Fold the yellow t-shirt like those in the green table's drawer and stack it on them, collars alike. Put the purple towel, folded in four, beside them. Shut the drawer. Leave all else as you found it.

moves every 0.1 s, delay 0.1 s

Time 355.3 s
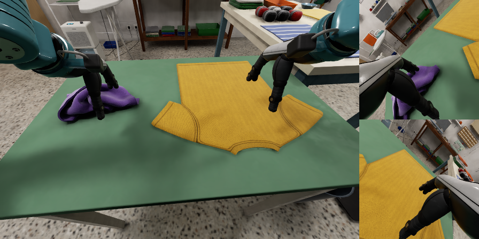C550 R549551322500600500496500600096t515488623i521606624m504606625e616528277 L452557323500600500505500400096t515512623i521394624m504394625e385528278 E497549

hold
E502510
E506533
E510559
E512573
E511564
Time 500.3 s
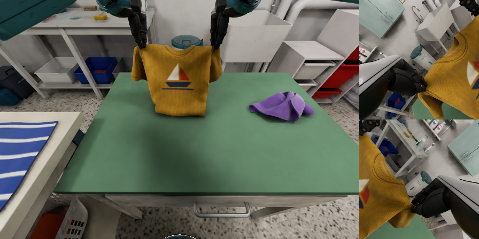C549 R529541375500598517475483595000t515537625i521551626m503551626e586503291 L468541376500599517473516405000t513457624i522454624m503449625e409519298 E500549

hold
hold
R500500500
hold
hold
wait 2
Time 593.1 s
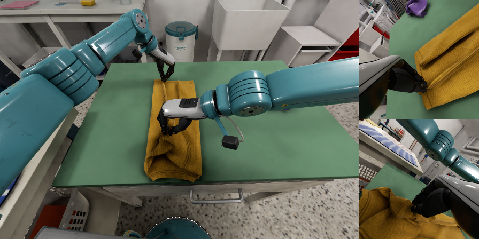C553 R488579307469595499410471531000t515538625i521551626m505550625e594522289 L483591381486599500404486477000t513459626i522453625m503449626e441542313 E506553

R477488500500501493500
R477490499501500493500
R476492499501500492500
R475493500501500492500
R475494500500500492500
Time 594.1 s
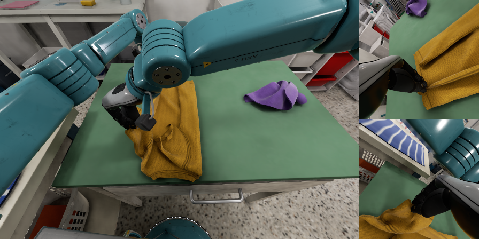C553 R466572306496600500405496531000t515538625i521551626m505550625e562509295 L483591381486599500404486477000t513459626i522453625m503449626e441542313 E506553

R523505500500495509500
R525506499500496509500
R524508498500496508500
R523510499500497507500
R522513500500498506500
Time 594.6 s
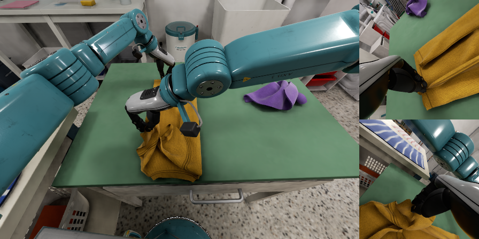C553 R478576305481598500405481524000t515538625i521551626m505550625e581518294 L483591381486599500404486477000t513459626i522453625m503449626e441542313 E506553

R521515499500498506500
R520516499500498506500
R520517499500498506500
R519517499500498506500e521512491
R517516498500498505500e509490493
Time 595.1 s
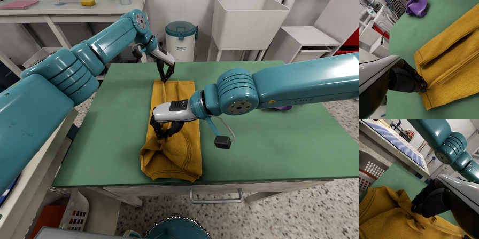C553 R488584305469595500407470520000t515538625i521551626m505550625e594527290 L483591381486599500404486477000t513459626i522453625m503449626e441542313 E506553

R511513499500499504500e492461497
R509508500500499503500e477447499
R507503501e481462497
Re492486499
R501501500
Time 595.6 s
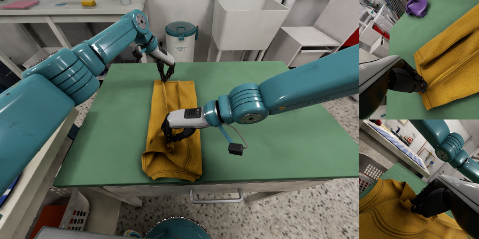C553 R493588305465594499408466518000t515538625i521551626m505550625e589510288 L483591381486599500404486477000t513459626i522453625m503449626e441542313 E506553

hold
hold
hold
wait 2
R501500501499503498500e515523499 L501499500
R503500504497507495500 L502499500
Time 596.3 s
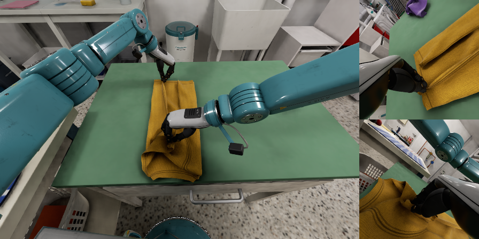C553 R493588304466594499408466519000t515538625i521551626m505550625e591514288 L483591381486599500404486477000t513459626i522453625m503449626e441542313 E506553

R506500507497509495500 L503499500
R505500506498509495500 L501498500
R503500504499506497500 L500498500
hold
hold
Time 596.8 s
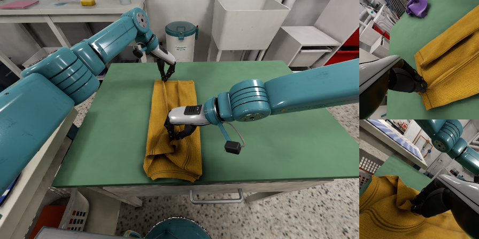C553 R495588307473596500409474532000t515538625i521551626m505550625e596522288 L484590381486599500404486477000t513459626i522453625m503449626e441541313 E506553

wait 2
R501500501t504528487i498481491m499493495 L501501500t506467486i497516492m502510495
R502500501t502515494i499493497m499501498 Lt504483493i499503498m501501497
R502500501t501498498i500509500m499511500 L501501499t502504498i500489500m500491499
Rt501490500i500513501m500512501 Lt502513500i500484501m499489500
Rt501488500i500516500m500513501 Lt502514499i500487500m500489500
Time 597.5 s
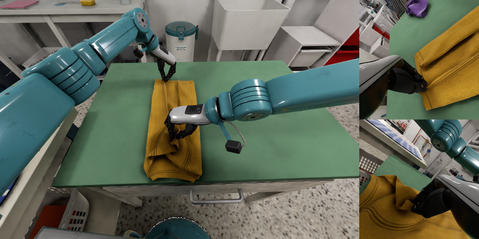C553 R496588307472596499409474532003t515538623i521555626m504557624e597521287 L484591381486599500404486477000t514458624i522448625m504443625e441542313 E506553

Ri500509499m500507501 Lt501510500i499491501m500494501
Rt500497500i500502499m500503500 Lm500498500
hold
hold
hold
R504501501499502498500 L503500501500498497500t499500500
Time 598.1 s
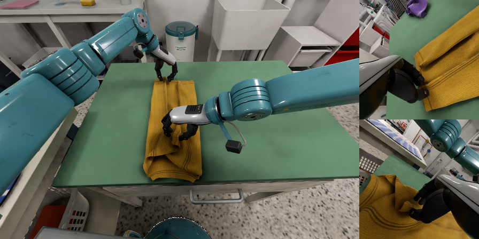C553 R496588307473596500409474532023t515528624i521566625m504566625e597521287 L484591381486599500404486477021t516471624i521436626m504436625e441542313 E506553

R510502501499503495500 L506501501500497494500
R514502502499505493500 L508501500500496492500
R517502502499506492500 L509500499500494490500
R518502502499506490500 L509499499501493493500
R518501502499507488500 L509499499500493498500
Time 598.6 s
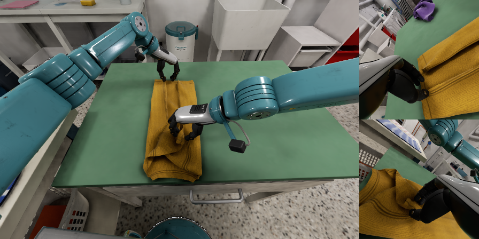C553 R503589308483599500409485540023t515528624i521566625m504566625e599518285 L488591381499600499405498469021t515471624i521435626m504436625e435546312 E506553

R517499502500507488500 L508497499500493500500e494497499
R517496502500507490500 L504495499500492500500
R514491500500507494500 L497490497500490500500
R512488498500507497500 L493486495500488500500
R510486498500506499500 L490485495501488499500
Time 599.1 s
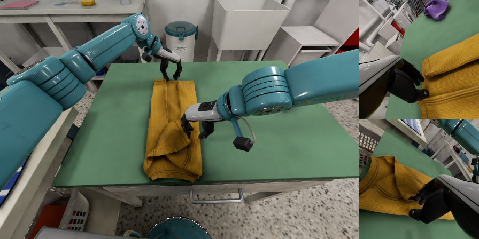C553 R512587308499600500414500552023t515528624i521566625m504566625e600511282 L490588380499600499411499454021t515471624i521435626m504436625e428545312 E506553

R509485497500506500500 L489485495500488499500
R509485497500506500500 L488485495500489500500
R510485497500506500500 L488484495500489500500
R509485498499506500500 L488484495500489500500
R509485498499506500500 L489485495499489500500
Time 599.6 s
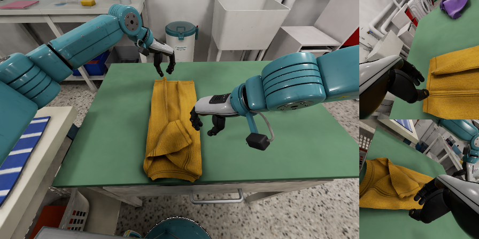C553 R517579307500600500421500561023t515528624i521566625m504566625e605507276 L484579377500600500423500436021t515471624i521435626m504436625e417542310 E506553

R509486498500506500500 L489485495499489500500
R509486497500506500500 L489485496500489500500
R506489497500505499500 L491488497500491500500
R504493499 L495492498500495500500
R502497500500501500500 L497496499500498501500
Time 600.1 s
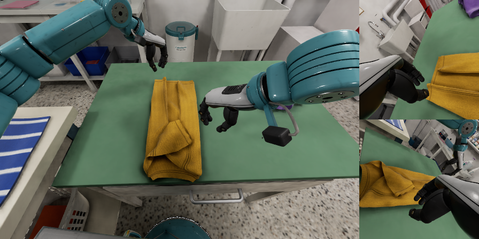C553 R522572306500600500427500569023t515528624i521566625m504566625e608504271 L479572375500600500437500423021t515471624i521435626m504436625e411539309 E506553

R501499500
L500500500500500500500
hold
B499500501
B490498508
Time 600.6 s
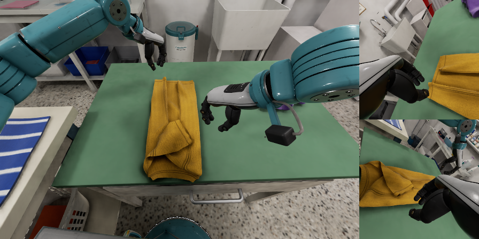C553 R522571306500600500428500569023t515528624i521566625m504566625e608504271 L478571375499600500437499422021t515471624i521435626m504436625e411538308 E506553

B476495520
B462492530
B455491535
B458492534
B468494527
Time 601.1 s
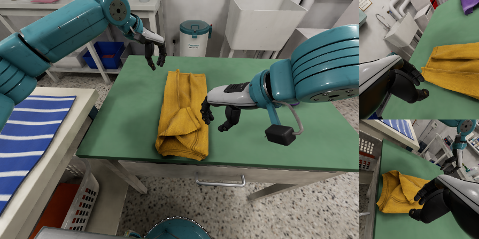C553 R522571306500600500428500569023t515528624i521566625m504566625e608504272 L478571375500600500437500422021t515471624i521435626m504436625e411538309 E506553

B484496514
hold
hold
hold
hold
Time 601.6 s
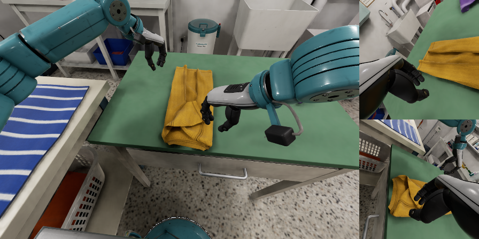C553 R522571306500600499428500569023t515528624i521566625m504566625e608504271 L478571375499600500437499422021t515471624i521435626m504436625e411538308 E506553

hold
hold
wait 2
E498499
E488497
E477496
